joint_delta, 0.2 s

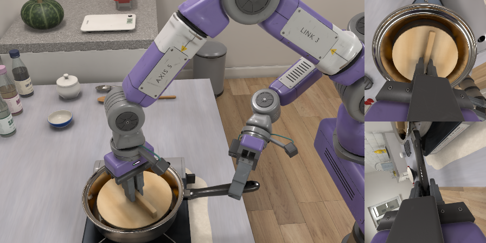R joints -44 100 45 76 1 29 -12, -12 426 153, -74 44 -50, 49 -15 -86, 25. L joints 83 29 -15 92 13 41 -66, 5 654 153, 0 0 -100, 59 -81 0, 11. Torso joints 254. Camera -550 590 766, 80 -6 -60, -8 -100 0

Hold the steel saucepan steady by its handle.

R499499499500500500501496 L500501500500501499500489
